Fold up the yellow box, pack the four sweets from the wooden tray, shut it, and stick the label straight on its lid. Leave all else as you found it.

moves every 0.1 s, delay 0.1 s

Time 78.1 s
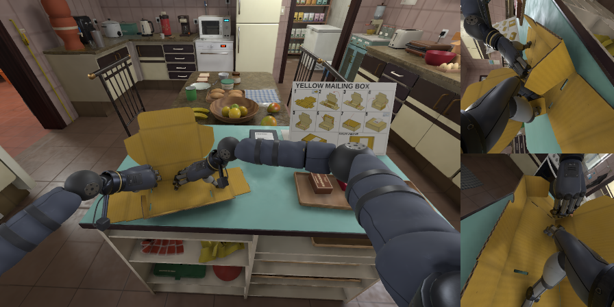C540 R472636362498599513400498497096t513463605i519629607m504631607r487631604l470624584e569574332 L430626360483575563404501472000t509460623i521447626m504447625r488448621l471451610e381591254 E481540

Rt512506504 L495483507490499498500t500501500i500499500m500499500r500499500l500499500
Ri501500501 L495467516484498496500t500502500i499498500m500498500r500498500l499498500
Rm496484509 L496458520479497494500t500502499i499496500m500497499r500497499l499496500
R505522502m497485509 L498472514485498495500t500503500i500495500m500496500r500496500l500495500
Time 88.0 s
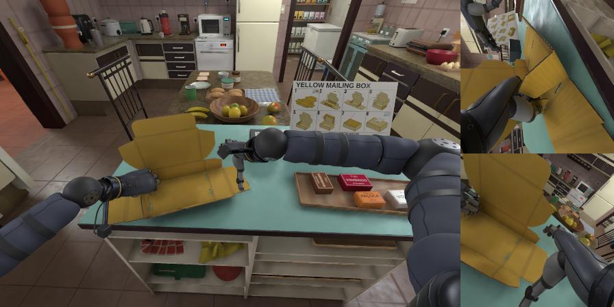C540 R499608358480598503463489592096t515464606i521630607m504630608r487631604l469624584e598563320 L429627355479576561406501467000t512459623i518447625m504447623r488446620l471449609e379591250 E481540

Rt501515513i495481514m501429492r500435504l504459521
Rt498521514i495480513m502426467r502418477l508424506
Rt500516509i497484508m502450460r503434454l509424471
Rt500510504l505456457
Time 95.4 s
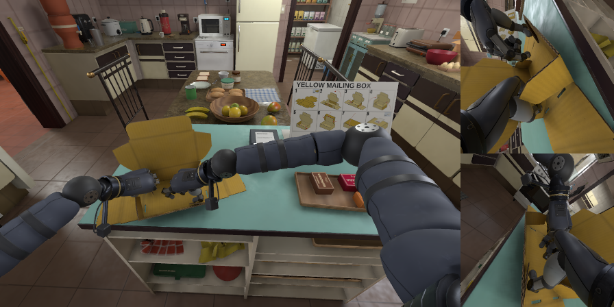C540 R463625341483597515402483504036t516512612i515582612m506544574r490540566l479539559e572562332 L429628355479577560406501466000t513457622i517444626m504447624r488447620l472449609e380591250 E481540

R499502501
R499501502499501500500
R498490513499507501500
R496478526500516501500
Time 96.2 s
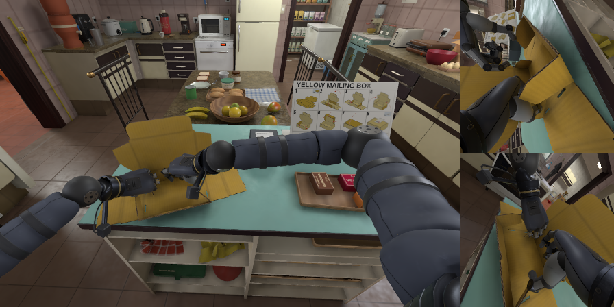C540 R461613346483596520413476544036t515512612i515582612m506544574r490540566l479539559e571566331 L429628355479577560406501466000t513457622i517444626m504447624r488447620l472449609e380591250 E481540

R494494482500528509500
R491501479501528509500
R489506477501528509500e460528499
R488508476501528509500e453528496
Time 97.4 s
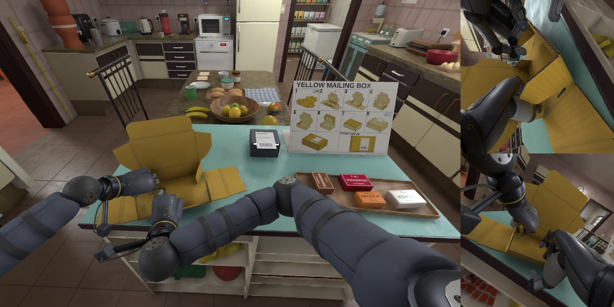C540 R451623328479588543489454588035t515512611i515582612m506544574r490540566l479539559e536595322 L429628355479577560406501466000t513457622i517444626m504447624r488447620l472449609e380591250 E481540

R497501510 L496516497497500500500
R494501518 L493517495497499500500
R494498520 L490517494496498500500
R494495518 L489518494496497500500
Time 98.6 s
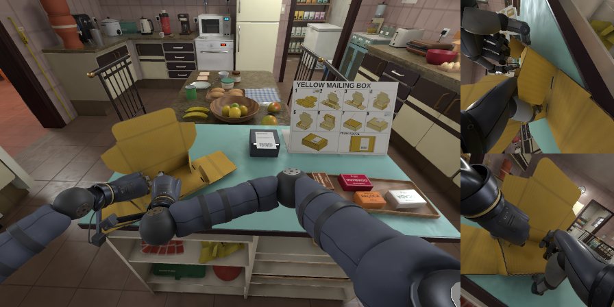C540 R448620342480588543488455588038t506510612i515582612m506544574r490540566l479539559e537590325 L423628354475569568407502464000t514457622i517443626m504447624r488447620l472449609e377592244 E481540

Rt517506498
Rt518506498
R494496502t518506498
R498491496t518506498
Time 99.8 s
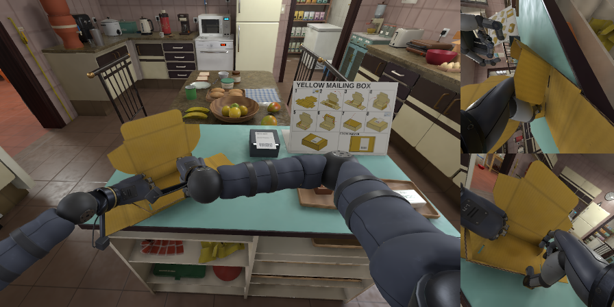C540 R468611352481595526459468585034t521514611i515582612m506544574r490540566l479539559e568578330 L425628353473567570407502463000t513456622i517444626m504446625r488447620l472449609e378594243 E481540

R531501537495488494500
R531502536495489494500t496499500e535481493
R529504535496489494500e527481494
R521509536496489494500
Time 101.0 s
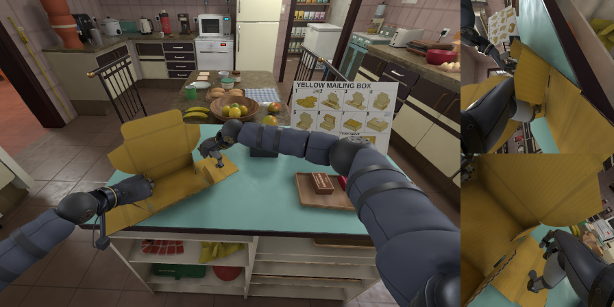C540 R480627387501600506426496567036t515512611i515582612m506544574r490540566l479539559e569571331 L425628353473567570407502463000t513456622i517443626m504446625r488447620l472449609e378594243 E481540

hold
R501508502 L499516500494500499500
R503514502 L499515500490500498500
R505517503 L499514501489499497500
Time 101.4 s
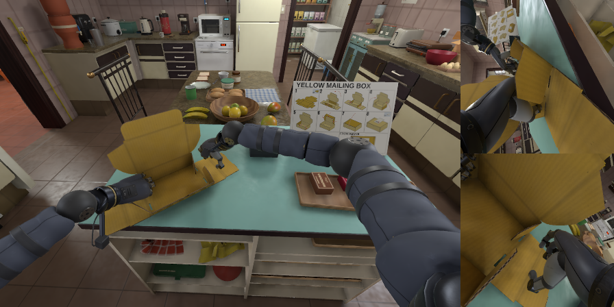C540 R481629387501600506426496567036t515512611i515582612m506544574r490540566l479539559e569572331 L425628353475571566407501463000t512456622i517443626m504446625r488447620l472449609e378592245 E481540

R504516503 L499513501488500497500
R503516502e501503499 L499513501488500497500
R504515501 L499512501489500497500
R508514495500504499500t500500501 L500513502492501498500
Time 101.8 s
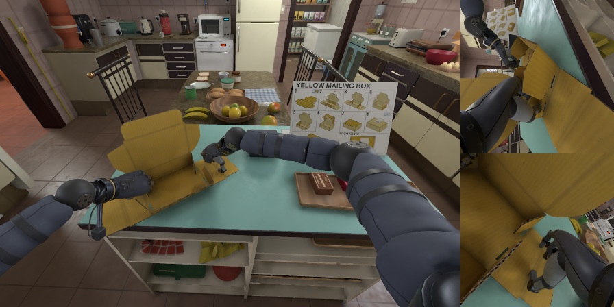C540 R483634388500600507426496567035t515513610i515582612m506544574r490540566l479539559e570573331 L425628354478579557407501462000t513456622i517443626m504446624r488447620l472449609e378590249 E481540

R512513489499508499500t500499502 L501513504
R514512486499510500500t501496503i500498500 L501513504496501500500
R514512484499510500500t502494504i500497501 L500514505497502500500
R513512484499509499500t502491504i500497501 L500514506
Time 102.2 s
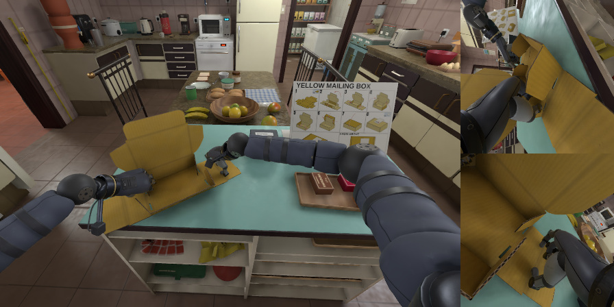C540 R487634382501600507436495576029t514519609i515583612m506544574r490540566l479539559e576574329 L426628355480580556407501464000t513456622i517444626m504446624r488447620l472449609e379590251 E481540

R512512483498509499500t502489504i500497501 L499514506497501500500
R512513483498510499500t502487504 L499514506497501500500
R512513483499510499500t502486504 L499513506497501500500
R512513483499510499500t502485504 L499513506497501500500
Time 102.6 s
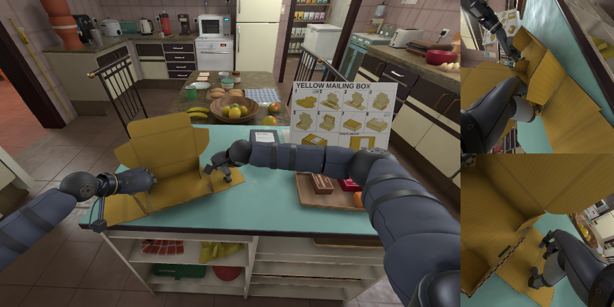C540 R492634375502600507447495585029t515518610i515581613m506544574r490540566l479539559e580576327 L427628357481580556406501466000t513456622i517444626m504446624r488446621l471448609e380590253 E481540

R511513484498509499500t501483504e508504496 L498514507497501500500
R508513490499506499500t500482503e505502497 Le502499505
R504514496t500482502i500501499
Rt500482501
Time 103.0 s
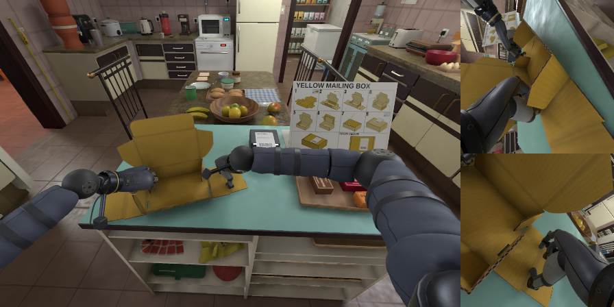C540 R494633371503600507454495589032t516514611i515580613m506544574r490540566l479539559e582576327 L427628358482580557405501468000t513457622i518445626m504446624r487446621l471447610e381589254 E481540

hold
R503514500499500500500i500501500
Rt499489501
Rt498493501
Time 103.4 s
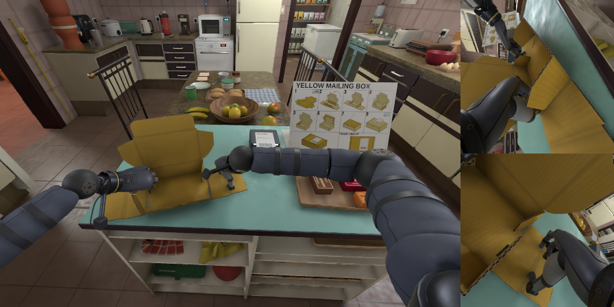C540 R494633370503600505454497589040t517507610i515582612m506544574r490540566l479539559e582575327 L427628358482580557405501468000t513457622i518445626m504445624r487446621l471447610e381589254 E481540

Rt498495500 L496513502
Rt497498500 L495511501495499500500
Rt497499501 L494508501493498499500
L493506500493497498500
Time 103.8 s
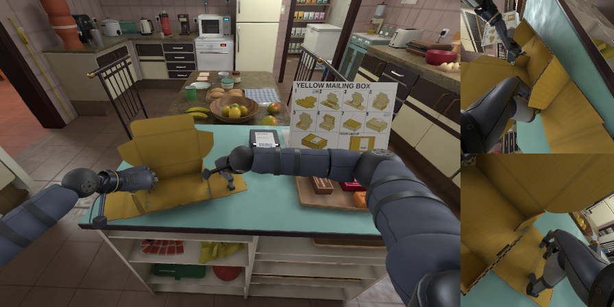C540 R494634370503600505455497589042t516506609i515582612m506544574r490540566l479539559e582576326 L427628358482582554405501467000t513457622i518445626m504445625r487445621l471447610e381588254 E481540

L492505500493497498500
L492507500493498498500
Ri501500501 L494510500493498498500i502516493r501504499l502505498
Rt497498501 L494513500494498498500
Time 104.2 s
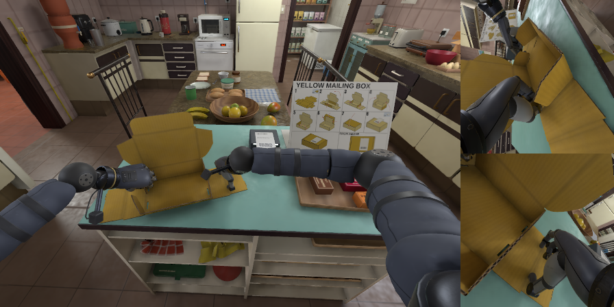C540 R494634370502600505455496589041t515506609i515582612m506544574r490540566l479539559e582576326 L426627357483586548406500466000t512458623i518446626m504445625r487444621l472445610e381587256 E481540

R503510502t497498502 L493515500493498498500
R503497502t496498502 Ll500504499
R503482500i500499501 L493515500i499517492l500504499
R499468492502497500500t500502501
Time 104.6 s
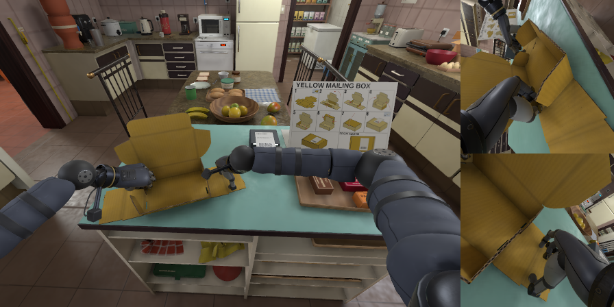C540 R495630369503600505455497589043t512505611i516582613m506544574r490540566l479539559e583574326 L425628356484588546406500466000t513458623i519446626m504446624r488446621l473447609e381587256 E481540

R497463482503495501500t502506501
R494465471504493501500t503506501e512486498
R491472464505491501500e508486499
R480482461506490502500t501502500e496496502
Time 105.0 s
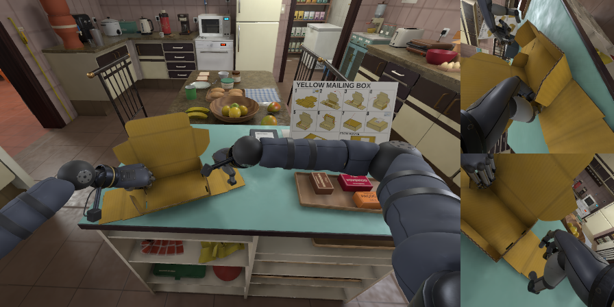C540 R493614357500599512446490583036t515511612i515582613m506544574r490540566l479539559e587568325 L425628357484588545406500465000t512458623i516446625m504446624r488446621l472448609e381587256 E481540

R468492461507491502500e482506507
R461500463508491502500e470512510
R457504465509491503500e464512511
R456505466509492503500
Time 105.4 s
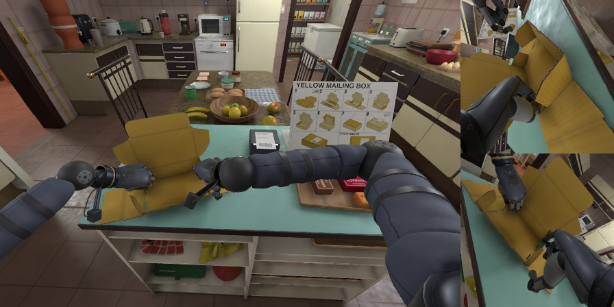C540 R477612340493597525435477573035t515512612i515582613m506544574r490540566l479539559e576572329 L425628357484588545406501465000t512458623i516446625m504446624r488446621l472448609e381587256 E481540

R456505468508493502500
R455505474505495502500
R453504480502498501500e448508503
R452504484501499500500e446504500
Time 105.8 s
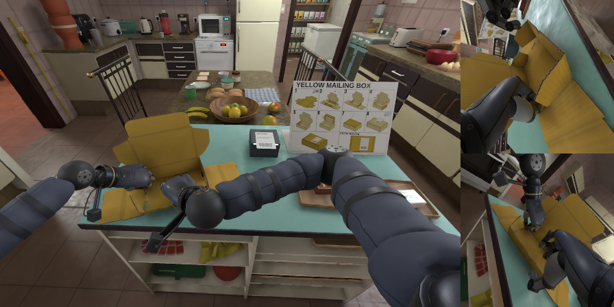C540 R458614328489594532431469566035t515512612i515582613m506544574r490540566l479539559e554578331 L425628357484588545406500465000t512458623i516446625m504446624r488446621l472448609e381587256 E481540

R452504486e448505496
R452505487e451505493
R456504488e455504490
R472503493e473502493
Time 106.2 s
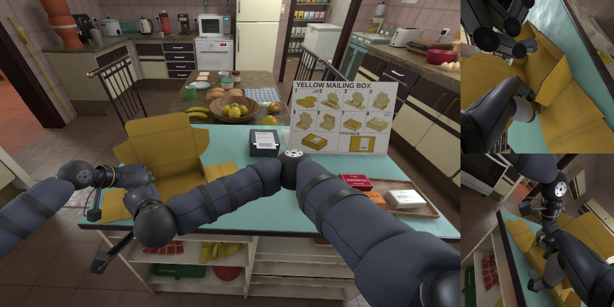C540 R438615321489594533431469565035t515512612i515582613m506544574r490540566l479539559e532579328 L425628357484588545406501465000t512458623i516446625m504446624r488446621l472448609e381587256 E481540

hold
hold
hold
R499501502
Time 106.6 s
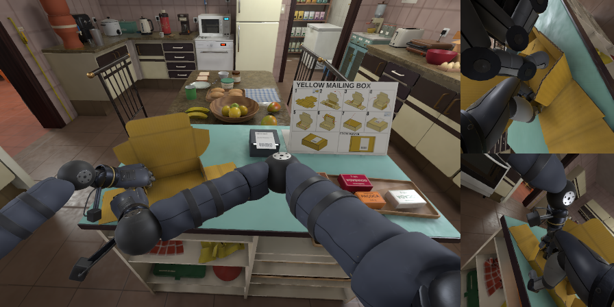C540 R435615320488594533431469565035t515512612i515582613m506544574r490540566l479539559e529580327 L425628357484588545406500465000t512458623i516446625m504446624r488446621l472448609e381587256 E481540

hold
R498501502
R498501502
hold
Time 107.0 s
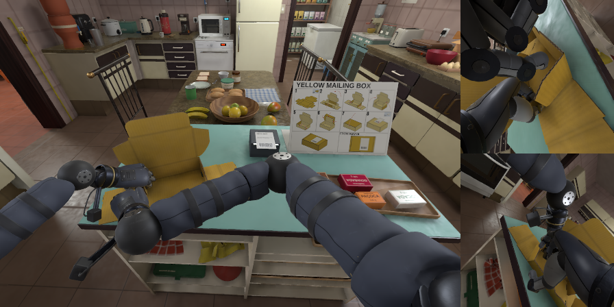C540 R435615320488594533431469565035t515512612i515582613m506544574r490540566l479539559e529580327 L425628357484588545406501465000t512458623i516446625m504446624r488446621l472448609e381587256 E481540

R498501502
hold
hold
R497507505499499500500
R495512508500498500500
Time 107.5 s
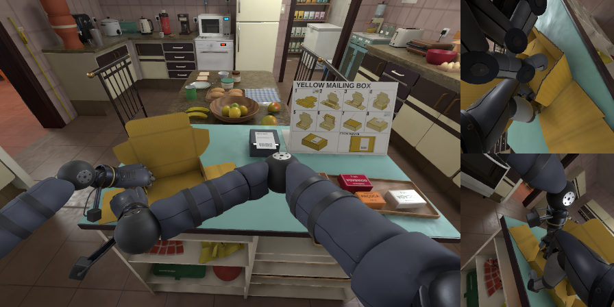C540 R435615320488594533431469565035t515512612i515582613m506544574r490540566l479539559e530580327 L425628357484588545406501465000t512458623i516446625m504446624r488446621l472448609e381587256 E481540

R495514509500498500500
R495514509500498500500
R495515509500497500500
R496513510499497499500
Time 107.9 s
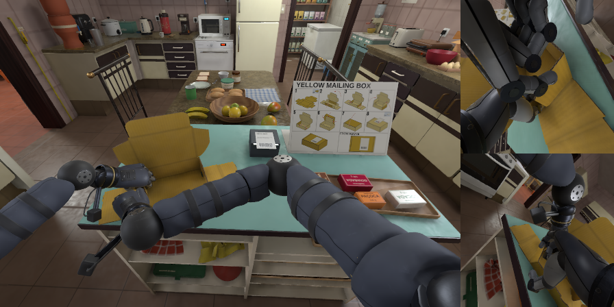C540 R433621324487594532428469562035t515512612i515582613m506544574r490540566l479539559e531582327 L425628357484588545406501465000t512458623i516446625m504446624r488446621l472448609e381587256 E481540

R503505511499499497500
R509498512499501495500
R513496512499501494500e508488506
R515498510499501493500e508487506
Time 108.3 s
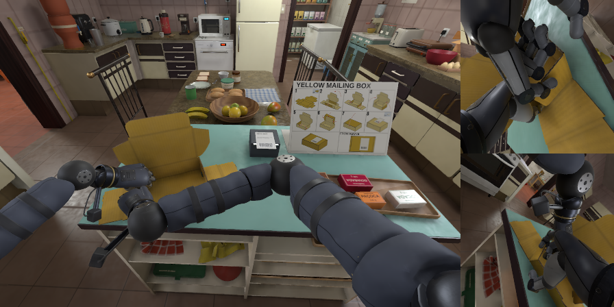C540 R436622328492595531426473562035t515512612i515582613m506544574r490540566l479539559e534580329 L425628357484588545406501465000t512458623i516446625m504446624r488446621l472448609e381587256 E481540

R515501508498501492500
R515503506497501492500i499500499
R516504504496500492500
R516506501496500493500
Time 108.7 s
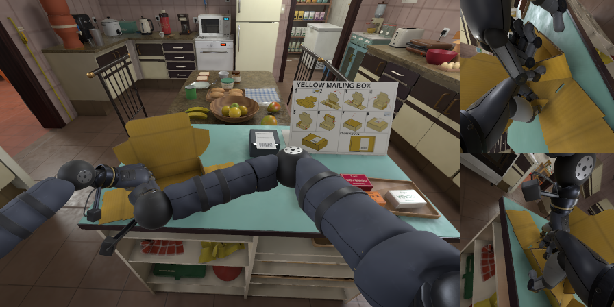C540 R443622331503596528424484563035t515512612i515582613m506544574r490540566l479539559e537576330 L425628357484588545406501465000t512458623i516446625m504446624r488446621l472448609e381587256 E481540

R514507498496501495500
R512508495496500496500
R507506497
R502502500499501500500
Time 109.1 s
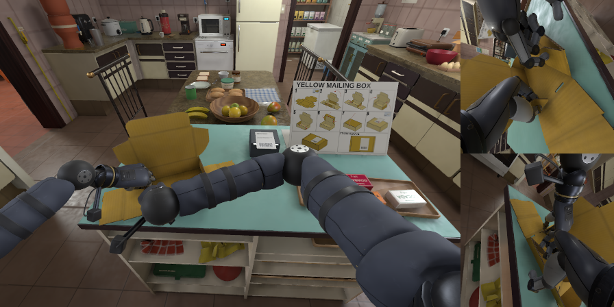C540 R450625329510597523423492564036t515512612i515582612m506544574r490540566l479539559e540577331 L425628357484588545406501465000t512458623i516446625m504446624r488446621l472448609e381587256 E481540

R499493501500503504500
R498485500500506508500
R497484494499508511500
R497487487499509512500i500499501e498505498
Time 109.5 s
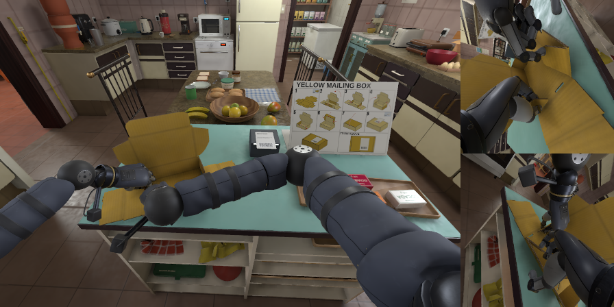C540 R450620328503597522429486569036t515512612i515582612m506544574r490540566l479539559e541578330 L425628357484588545406501465000t512458623i516446625m504446624r488446621l472448609e381587256 E481540

R498495479499510511500e493510496
R498502473499510510500e488516493
R497508472499509508500e485518491
R496512476500508507500i500500499e485519490
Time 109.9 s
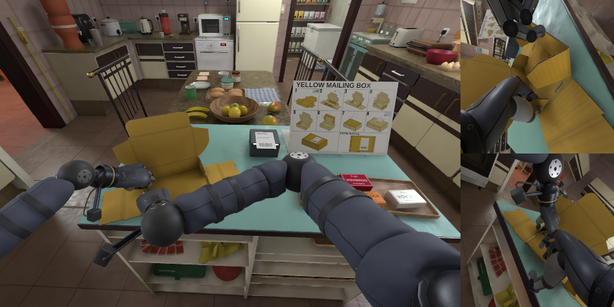C540 R449618317490597522443476579035t515512612i515581613m506544574r490540566l479539559e537584328 L425628357484588545406501465000t512458623i516446625m504446624r488446621l472448609e381587256 E481540

R496519484500505504500e489517491
R496522491e494513493
R497515497
hold
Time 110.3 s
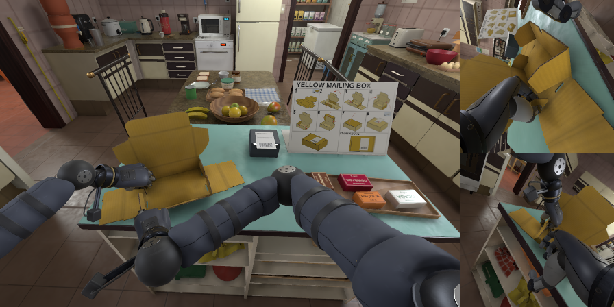C540 R447626311486596522449474582035t515512612i515581612m506544574r490540566l479539559e534590325 L425628357484588545406501465000t512458623i516446625m504446624r488446621l472448609e381587256 E481540

hold
hold
hold
R497507510501496505500
R496511518503492510500
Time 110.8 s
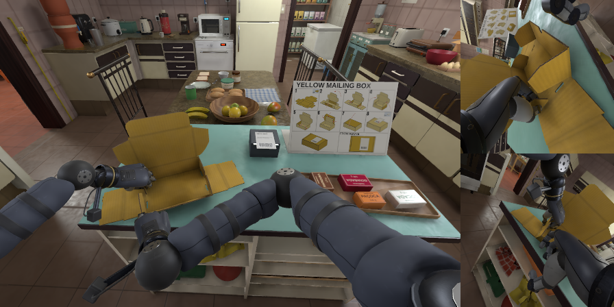C540 R447627312483596523448471580035t515512612i515581612m506544574r490540566l479539559e537590325 L425628357484588545406501465000t512458623i516446625m504446624r488446621l472448609e381587256 E481540

R496508520503494508500
R495503518501497503500
R493501516e503494503 L497514499499499500500
R493503517i500502501e500494503 L497514499501499500500
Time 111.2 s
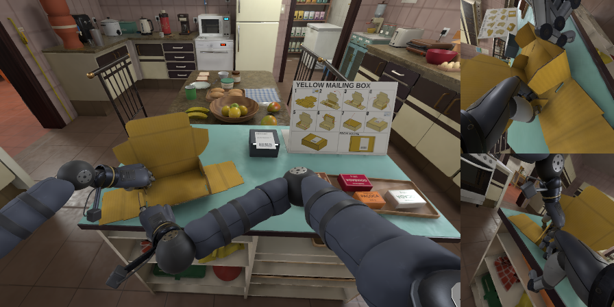C540 R444627319473593525446464576034t515512612i515579612m506544574r490540566l479539559e542589327 L424628357483587546406500465000t512458623i516446625m504446624r488446621l472448609e380587256 E481540

R493506517i500503502e500496502 L498515499501499501500
R493508517e500498501 L498515499502498501500
R493509517e500498501 L498516498502498501500
R494502514e499496502 L498516498503498502500
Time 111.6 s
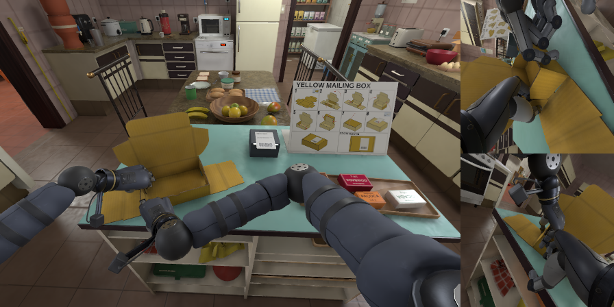C540 R442629325474593524445465576035t515512612i515581613m506544574r490540566l479539559e543588327 L425628357480583552407501463000t511458622i516446625m504446624r488446621l471447610e380588253 E481540

R497500509 L498517497507498504500
Ri500502500 L498517497511499505500
Ri499504500 L498517497512499506500
L498517497512499506500
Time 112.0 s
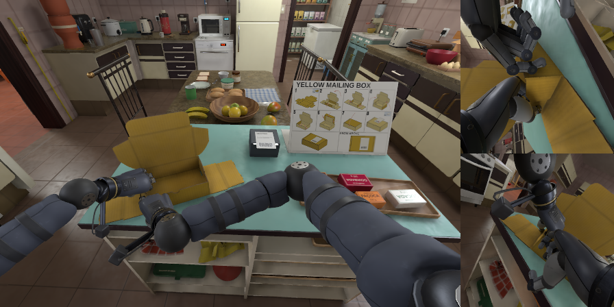C540 R442628326474594524445465576034t515512612i516579613m506544574r490540566l479539559e542587328 L424628357474571566408501462000t511458622i516446625m504446625r488445622l470446610e379591248 E481540

Ri499505500 L498517497513500506500
Ri499506500 L498516497512500506500
L498515498507499504500
Ri499507499 L498516498502500502500
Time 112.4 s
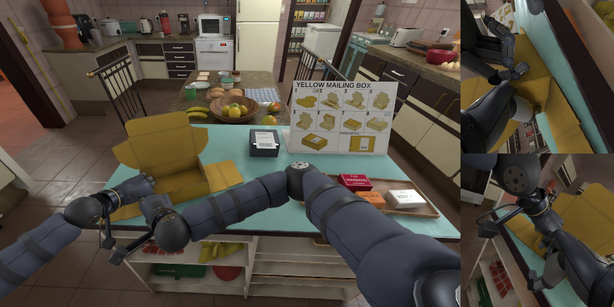C540 R442628326474594524445465576034t515512612i516579613m506544574r490540566l479539559e542587328 L424628357469557576408501461000t512458623i517446625m504445625r488445622l471448609e379597243 E481540

hold
hold
R504496493i498507500
R512491484i498508500
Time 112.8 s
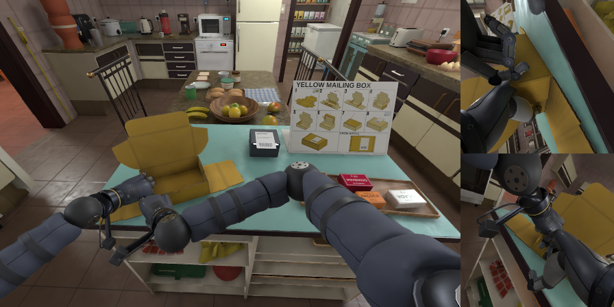C540 R443627325474594524445465576036t515512612i515584612m506544574r490540566l479539559e543587327 L425628356469558575408501462000t511458622i517446625m504446625r488445622l471448609e379596243 E481540

R523487485499501499500i499501500
R534483493499502498500i500497500e523490505
R542481505499503497500i501495500e534483507 L499516500502502502500
R548481515499503497500e546480505 L499516500502503502500
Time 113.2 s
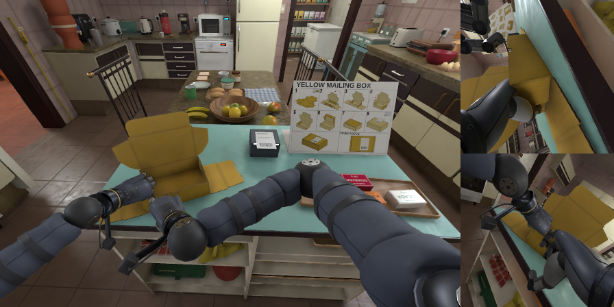C540 R457620322477594524447467578036t515512612i514584612m506544574r490540566l479539559e553583329 L425629356471558576407501463000t511458623i517446625m504446625r488446622l471448609e379595243 E481540

R548485525500498496500e558478500 L499516501503504502500
R545490532500493496500e565475494 L499516502503505502500
R542496536500490496500e567474487 L498516502502505502500
R539500538501487496500e562474481 L497516502502505502500
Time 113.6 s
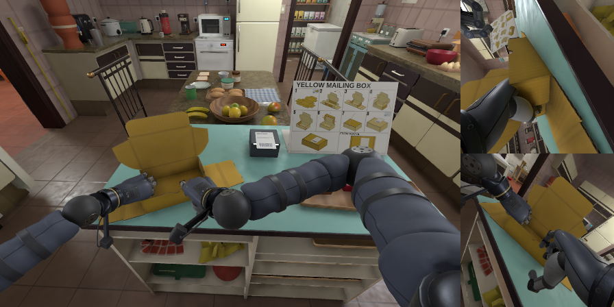C540 R477615334480595523439469573035t515512612i515582612m506544574r490540566l479539559e580573327 L425629357475558577405501469000t512458622i516445625m504446625r488447621l471449609e377591245 E481540

R538501540501486495500 L497516502503505502500
R538500540500486495500 L497516502503504502500
R538500539500486496500 L496516502502503502500
R536502539501486497500
